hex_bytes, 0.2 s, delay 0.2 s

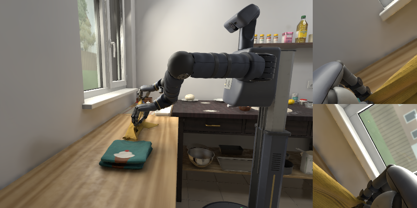R -112 183 1253, -43 83 37, -90 -42 -10, 0, tips 15 38 124, 21 52 126, 2 47 126, -12 47 121, -28 49 110. L -104 253 887, -42 91 -4, 90 42 10, 0, tips 15 -36 125, 21 -50 126, 6 -50 127, -12 -47 122, -27 -49 109. Base. Camera 1206, 0 17 99, 100 0 0

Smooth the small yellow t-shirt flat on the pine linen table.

7F481B7F77FE7F47F9FFF8008008008008008008008008008008008008008008008027EE7FD80B8037F4FFF800800800800800800800800800800800800800800800800800800
